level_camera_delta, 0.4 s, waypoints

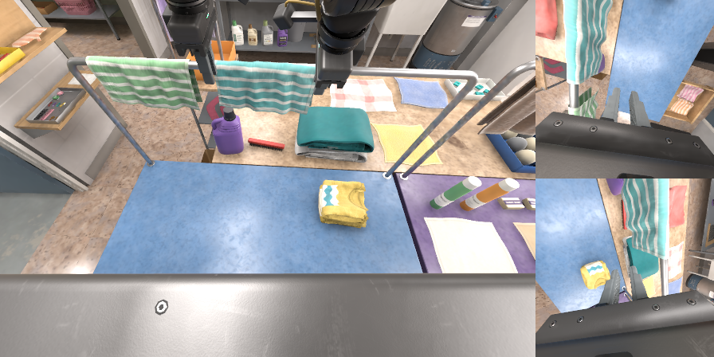R 108 254 392, 2 91 42, 5 -42 90, 18. L -122 244 413, 0 99 12, -6 12 -99, 18. Base. Head 0 58. Camera 1625, 0 85 53, 100 0 0

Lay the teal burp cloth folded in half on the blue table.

R504493578515501499500 L505487592499500500500 B500500500 E500500
